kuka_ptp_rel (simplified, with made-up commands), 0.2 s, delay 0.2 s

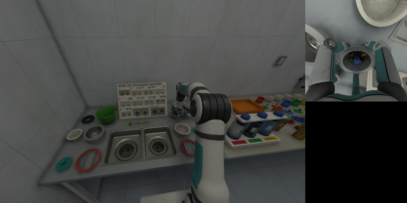R joints 11 29 84 0 67 -67, 644 -114 902, 0 0 -100, 56 83 0, 63, tips 0 -38 146, 33 -11 146, 24 32 146, -24 33 146, -34 -11 146. Torso joints 517. Base. Camera 30 175 1482, 81 -10 -57, -13 -99 0

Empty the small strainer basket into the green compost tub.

PTP_REL {A1 -0.03, A2 -0.10, A3 -0.15, A4 0.25, A5 0.28, A6 0.18}
GRIP(48.1)
